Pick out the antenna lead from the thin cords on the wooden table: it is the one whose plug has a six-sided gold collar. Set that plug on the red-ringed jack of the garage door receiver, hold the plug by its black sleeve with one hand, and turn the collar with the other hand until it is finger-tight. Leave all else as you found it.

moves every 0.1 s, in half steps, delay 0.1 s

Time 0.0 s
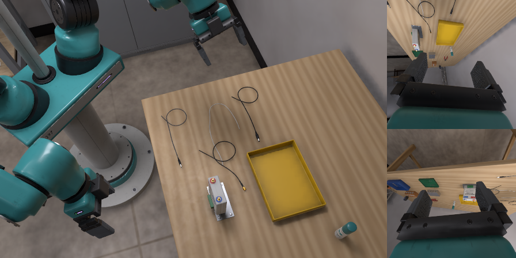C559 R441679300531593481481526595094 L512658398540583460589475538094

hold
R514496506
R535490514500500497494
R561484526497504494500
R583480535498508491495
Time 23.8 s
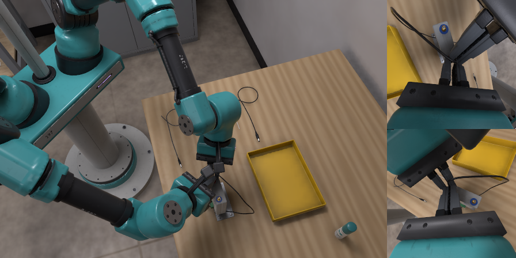C559 R500702327554557562575500434002 L502706333489588453403500523007

L507502496500576500500
L507502493500586500500
L506502492501590499500
L506502492499592499500
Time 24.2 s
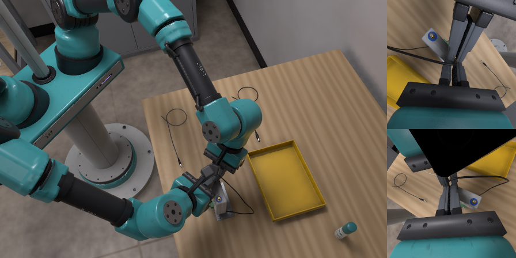C559 R500702327554557562575500434002 L504706331464588469434499575007

L505502493499568499500
L502502496500538500510
L499502501500492500506
L497502506499450499500
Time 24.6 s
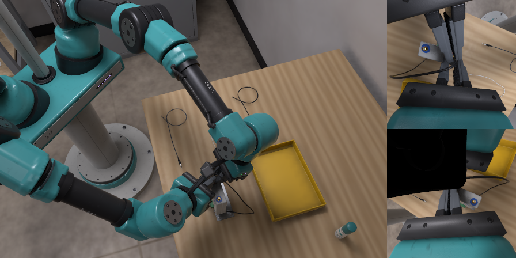C559 R500702327554557562575500434002 L505707331457588479456500590014

L494498508499418499500
L491498508500402500500
L490498507500406500500
L491500505500416500487
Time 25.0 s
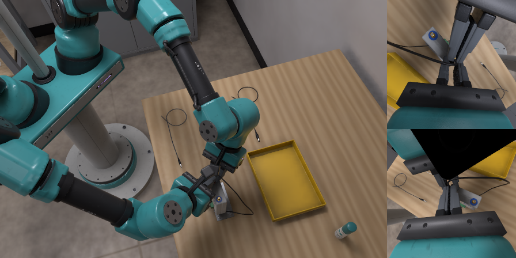C559 R500702327554557562575500434002 L503706332479588457410500544013

L493500504500444500500
hold
L497498500500498500500
L499498501500504500500
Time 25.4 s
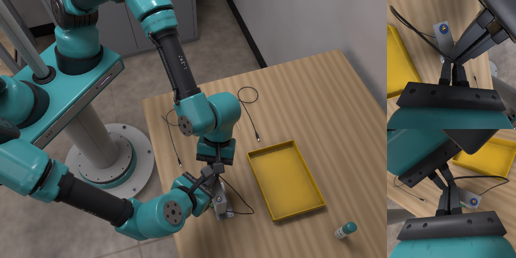C559 R500702327554557562575500434002 L502707333491588453402500519007

L501500499500530500500
L506500497501562501500
L507500496500582500500
L507500493500588500500
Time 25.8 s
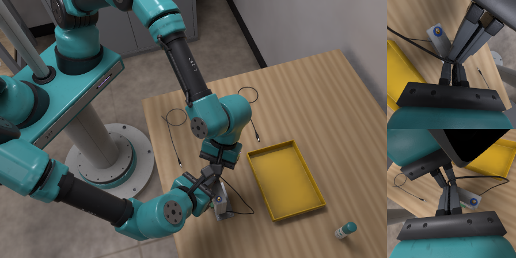C559 R500702327554557561575500434002 L503707332474588460416500554007

L506500492500594500500
L506500492499584499500
L503500494499558499500
L499500499500520500510
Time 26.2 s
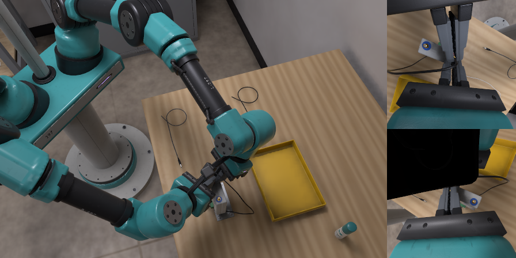C559 R500702327554557562575500434002 L505706330456588480459500591007

L497500503500474500506
L495500507501436499500
L494498511501410499500
L490498509499402499500
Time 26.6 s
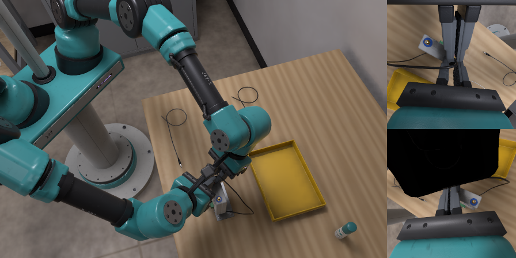C559 R500702327554557562575500434002 L504707332468588466426499568013

L490498507499406499500
L491500502499424501500
L494500500499458501500
hold
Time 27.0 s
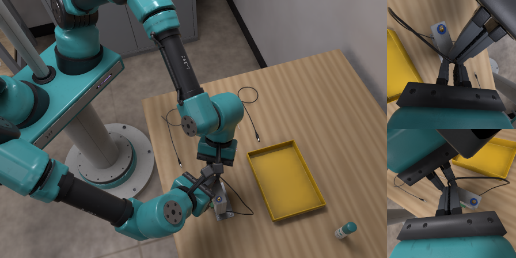C559 R500702327554557561575500434002 L502706333490588453402500521013

hold
L501500501500500500487
hold
L500500500
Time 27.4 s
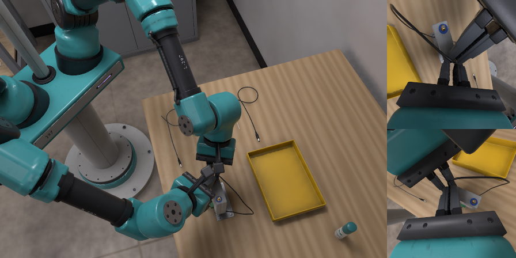C559 R500702327554557561575500434002 L502706333490588453402500520008

hold
L499500499500502500500
L501500499501526499500
L504502496501558499500
L509502495500578500500
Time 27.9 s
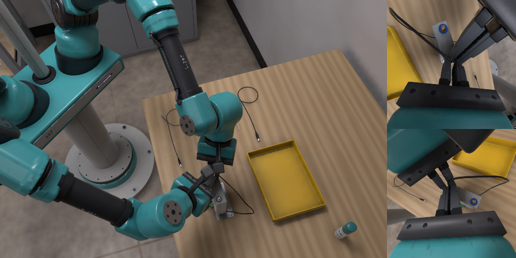C559 R500702327554557562575500434002 L503706333484588455406500533007

L506502492500586500500
R500502500 L508502490500590500500
L505502490499582499500
L502502493499562499500
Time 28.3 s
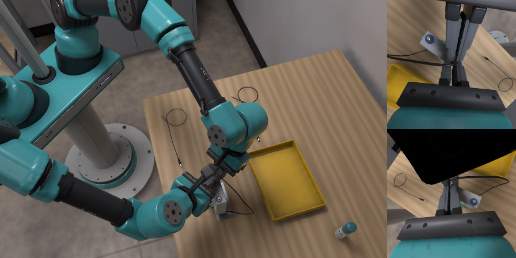C559 R500702327554557562575500434002 L505706331460588474445499583007

L500502497500524497510
L497502503501476499506
L494502505500438500500
L492498510499412499500
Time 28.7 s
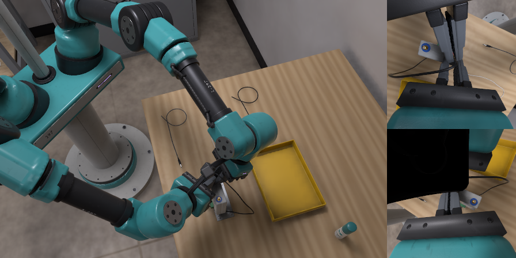C559 R500702327554557562575500434002 L505707331460588476448500585013

L490498509500400500500
L490498507500406500500
L493498504500422500487
L496498501499456499500
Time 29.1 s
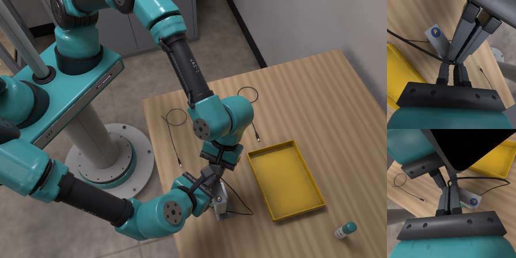C559 R500702327555557562575500434002 L503707333485588456405500532010

L497498500
hold
L499498499500510500500
L503498497500538500500
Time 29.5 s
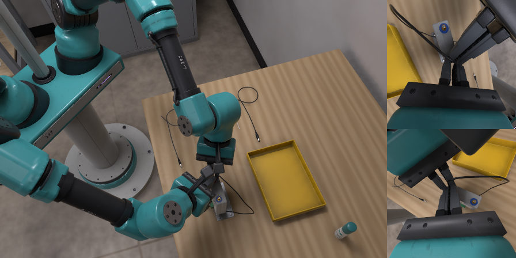C559 R500702327555557562575500434002 L502707333491588454402501520007

L507498496501568501500
L507498493500584500500
L508498490500592500500
L505498490500590500500
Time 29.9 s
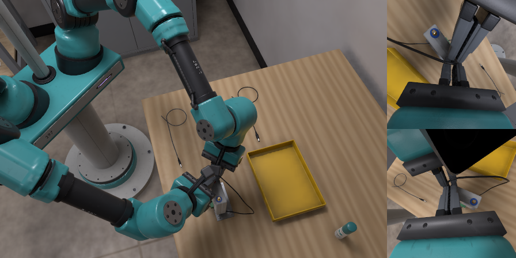C559 R500702327554557562575500434002 L504707332469588465425500566007

L503500492497574500500
L500500494497548500510
L497500500500504500506
L498502504500460500500
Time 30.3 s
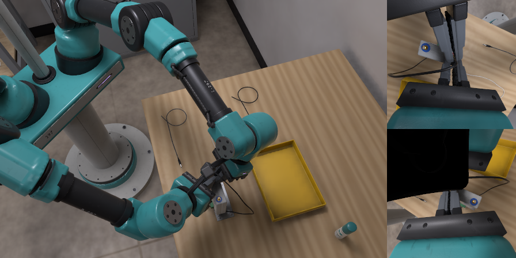C559 R500702327554557562575500434002 L505706330456588481461500592015

L497498508500426500500
L492500510500406500500
L491498508499404499500
L491498505499410499500
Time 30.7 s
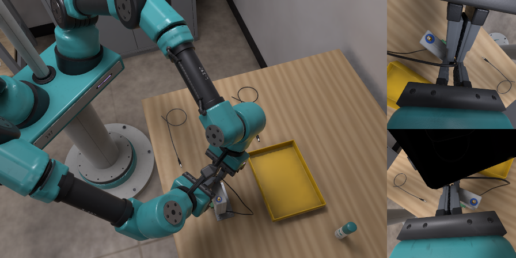C559 R500702327554557562575500434002 L503707332474588461417500555013

L491498502500434500487
L494498500500470500500
hold
hold
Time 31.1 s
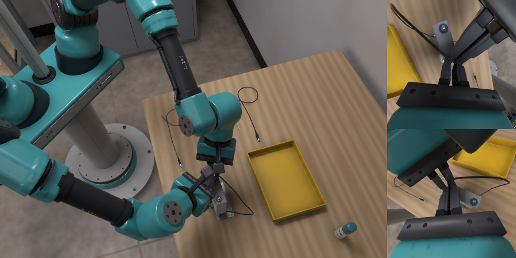C559 R500702327554557562575500434002 L502706333491588454402500520007

L501500499500520500500
L504500496500552500500
L507500496500576500500
L507500493500586500500
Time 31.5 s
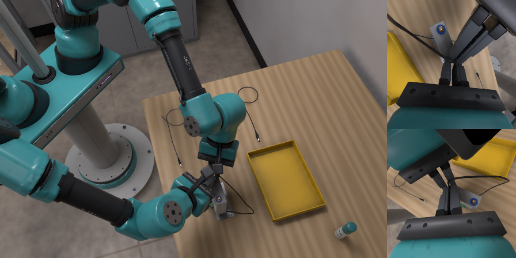C559 R500702327554557562575500434002 L503706332479588458410500544007

L508500490500592500500
L505500490500586500500
L502500493499566499500
L499500496499532499510
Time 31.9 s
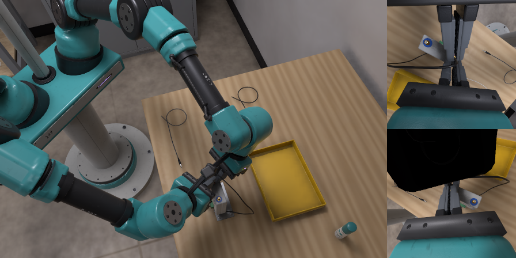C559 R500702327554557562575500434002 L505706331458588478453500588007

L497502503500488500506
L497502506500446500500
L495498510500416500500
L491498508500402500500
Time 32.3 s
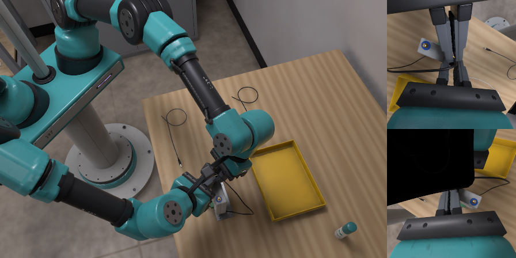C559 R500702327554557562575500434002 L504707331463588471438500578013

L491498508500404500500
L491500505500418500487
L494498503499448499500
hold
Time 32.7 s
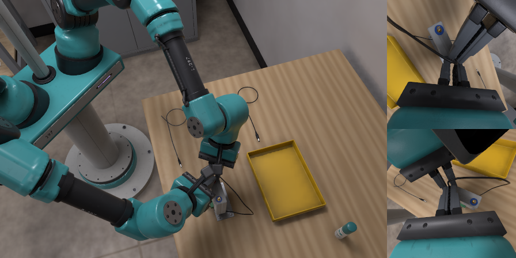C559 R500702327554557562575500434002 L502707333489588454403500524008

L499498499500498500500
L499498499500504500500
L503498497500532500500
L506498495500566500500
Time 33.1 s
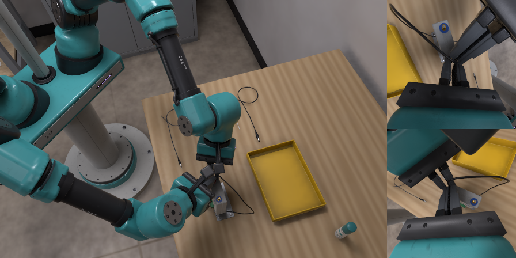C559 R500702327554557562575500434002 L502707333490588454403500523007

L507498493500584500500
L508498490500592500500
L506498489500594500500
L503500492499580499500
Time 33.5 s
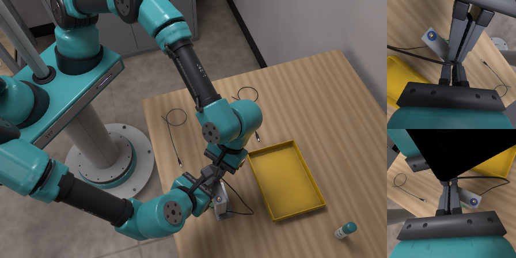C559 R500702327554557562575500434002 L504707332464588470435499576007

L500500494499554499510
L499500499500510500506
L497502503500464500500
L497500508499428499500
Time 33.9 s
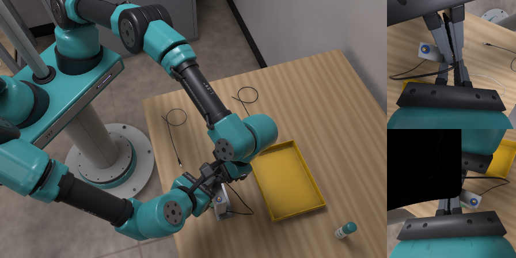C559 R500702327554557561575500434002 L505707331458588479455500589013

L492498510499406499500
L491498508500402500500
L490498507500408500500
L491500502500432500500
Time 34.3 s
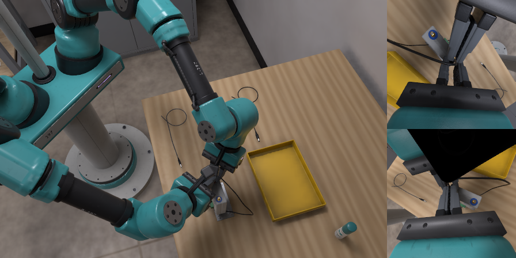C559 R500702327554557562575500434002 L503707332480589458409500542013

L494498500497466500500
hold
L501500501500500500500
hold
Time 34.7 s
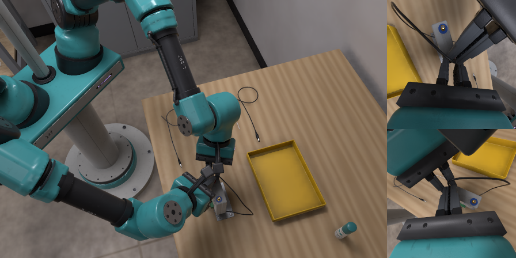C559 R500702327554557561575500434002 L502706333491588454402500520013

hold
L501500499500500500487
hold
hold
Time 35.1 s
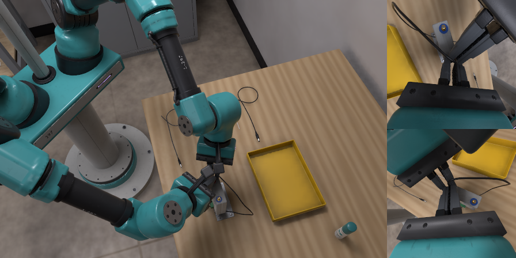C559 R500702327554557561575500434002 L502706333491588454402500520008

hold
L501500499500516500500
L504502496501548499500
L507502496501574499500
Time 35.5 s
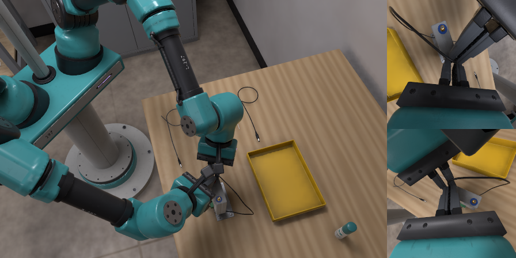C559 R500702327554557561575500434002 L503706333483588456406500535007

L507502493500586500500
L508502490500592500500
L506502492500590500500
L503502492500568497500
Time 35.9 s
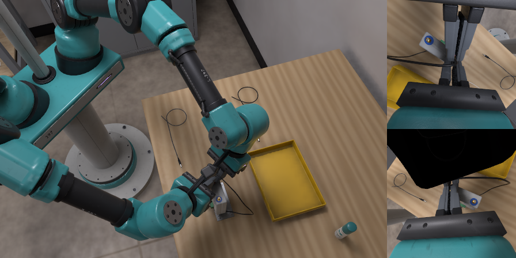C559 R500702327554557562575500434002 L505706331459588476449499586007

L499502496500532497510
L499502501500486500506
L497502506500444500500
L495498510500416497500
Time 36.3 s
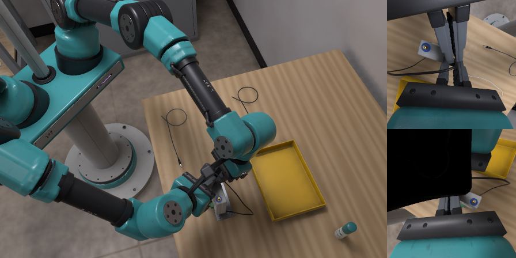C559 R500702327554557561575500434002 L505707331461588474443500582013

L491498508499404499500
L490498507500404500500
L491498505500418500487
L491498502500448500500
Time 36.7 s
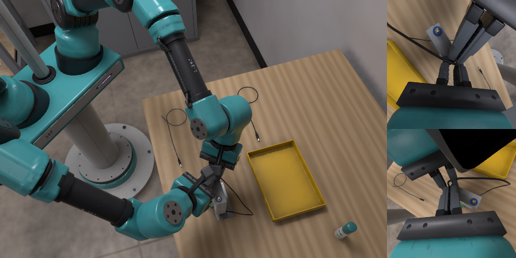C559 R500702327554557561575500434002 L503707333487589456404500528008

hold
L500498500500498500500
L500498500500506500500
L503498497500532500500
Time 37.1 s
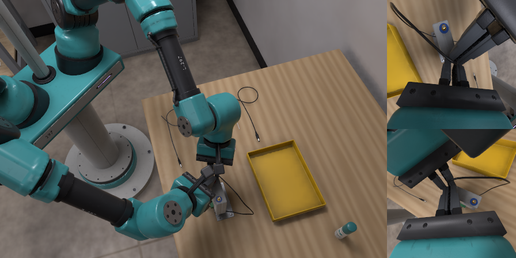C559 R500702327554557561575500434002 L502707333491589455402500521007

L507498496500564500500
L509498495500582500500
L509498492500590500500
L508498490499596499500
